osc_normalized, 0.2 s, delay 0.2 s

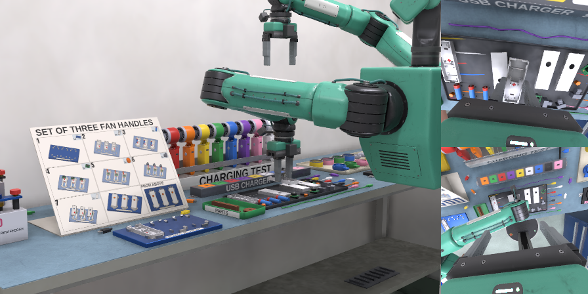R 536 34 1235, 0 0 -100, 0 -100 0, 110. L 532 14 859, 0 0 -100, -7 -100 0, 37. Base. Camera -766 1496 1255, 73 -67 -15, -68 -73 0

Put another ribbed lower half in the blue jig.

[-0.001, 0.002, 0.000, 0.000, 0.000, 0.000, -1.00, -0.046, 0.282, 0.002, 0.007, 0.007, 0.011, 0.40, 0.000, 0.000, 0.000]
